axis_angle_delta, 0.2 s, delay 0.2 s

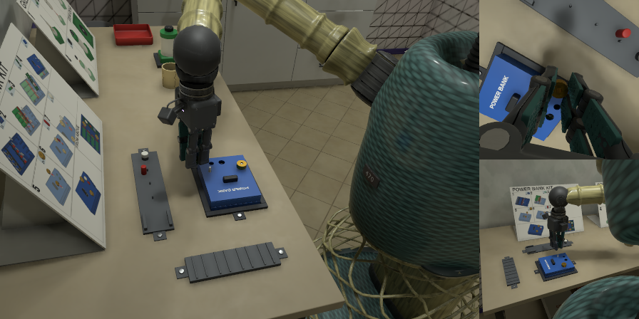R 593 -90 80, 0 0 -100, 25 -97 0, 17. Camera 743 566 609, -28 -73 -62, -95 29 9

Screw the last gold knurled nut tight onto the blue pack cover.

position: -3.6 0.3 -0.5; rotation: 0.00 0.01 1.00 31.1; gripper: 0.0
